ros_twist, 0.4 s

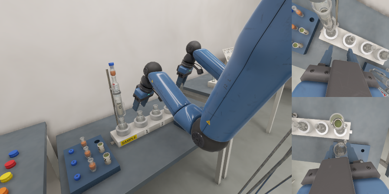R 588 -131 252, 34 7 -94, 21 -98 0, 40. L 603 168 214, 50 8 -86, 17 -99 0, 48. Camera 41 509 533, 76 -53 -39, -60 -80 -9

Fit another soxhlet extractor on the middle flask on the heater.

right_twist: {linear: {x: 0.051, y: 0.096, z: 0.036}, angular: {x: 0.00, y: 0.03, z: -0.69}}
right_gripper: {position: 0.030}
left_twist: {linear: {x: -0.047, y: 0.208, z: -0.090}, angular: {x: 0.00, y: 0.00, z: 0.00}}
left_gripper: {position: 0.048}
